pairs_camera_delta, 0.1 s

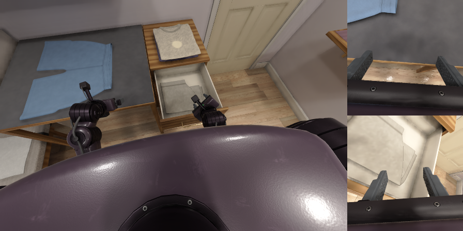R 139 -76 631, -4 -46 89, 66 -68 -32, 61. L -312 -65 592, -13 -28 95, 98 -19 8, 110. Base. Camera 775, 0 -39 -92

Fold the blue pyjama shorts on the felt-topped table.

R: position x=-1 y=-15 z=-1 rotation rx=-2.9 ry=-2.9 rz=+5.6 | L: position x=+0 y=+0 z=+0 | base forward=+0 left=+0 turn_left=+0.0
